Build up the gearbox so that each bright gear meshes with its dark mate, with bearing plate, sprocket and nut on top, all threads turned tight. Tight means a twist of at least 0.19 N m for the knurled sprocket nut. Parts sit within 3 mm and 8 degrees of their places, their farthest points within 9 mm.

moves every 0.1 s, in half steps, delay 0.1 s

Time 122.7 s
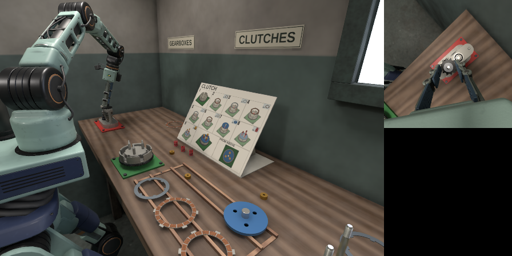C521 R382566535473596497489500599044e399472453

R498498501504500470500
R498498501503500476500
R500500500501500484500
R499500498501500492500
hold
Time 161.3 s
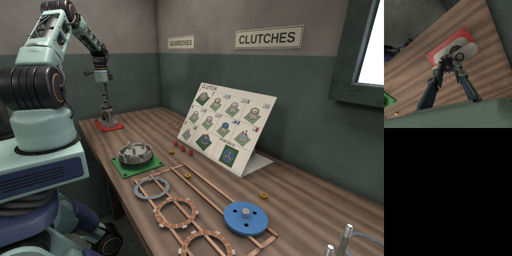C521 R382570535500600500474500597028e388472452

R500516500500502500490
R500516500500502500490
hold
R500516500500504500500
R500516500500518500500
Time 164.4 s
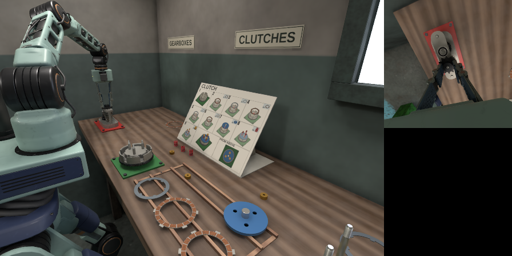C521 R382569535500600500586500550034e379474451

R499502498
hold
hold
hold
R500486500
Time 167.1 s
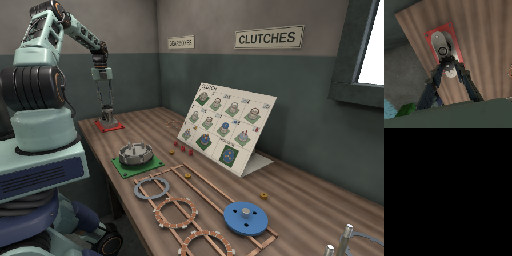C521 R382568535500600500587500549038e379474450

R500516500
R500518500500498500500
R500518500500488500500
R500518500500478500500
R502518499500466500500
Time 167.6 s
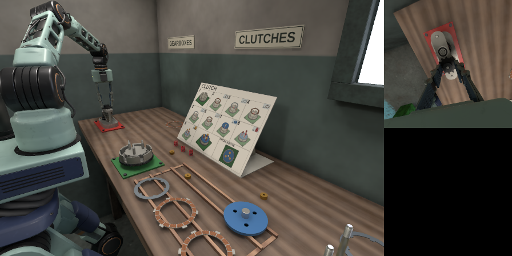C521 R381570535500600500584500554038e380474451

R502518499499456498500
R502518499499458498500
R504518499499470498500
R504518499500482500500
hold
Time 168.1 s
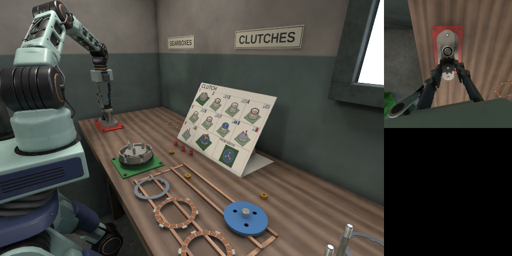C521 R381570535500600500564500577038e382474451

hold
R503506498
R503496498
R503494498
hold
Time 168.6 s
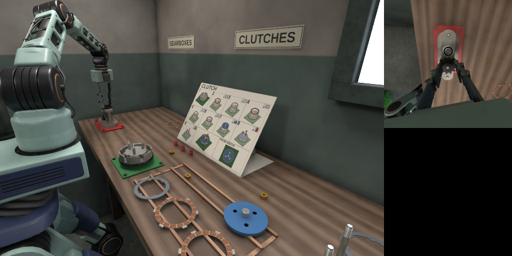C521 R382569535500600500562500578038e382473451

hold
hold
R498484501
R498466501500500500532
R500440500
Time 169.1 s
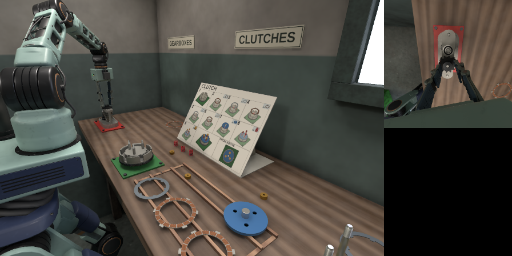C521 R381566535500600501562500578038e382473450

R500422500
R500424500
R500444500
R501466502
R500480500
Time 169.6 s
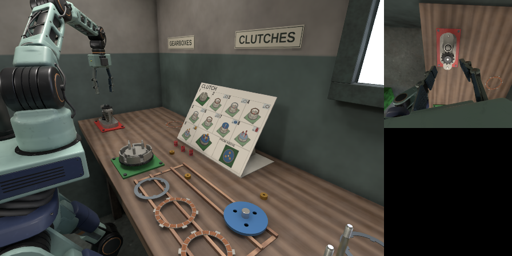C521 R381549535500600501562500578070e383468447

R500492500
hold
hold
hold
hold
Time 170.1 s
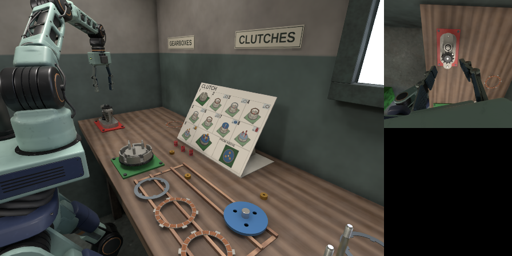C521 R382547535500600500562500578070e384468447

hold
hold
hold
hold
hold
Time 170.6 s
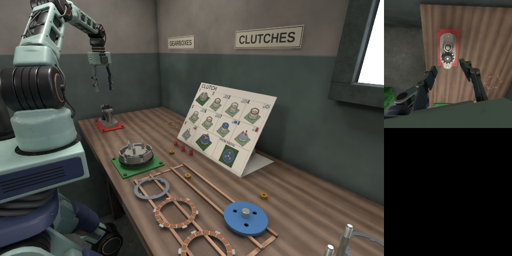C521 R381547535500600500562500578070e384468447

done
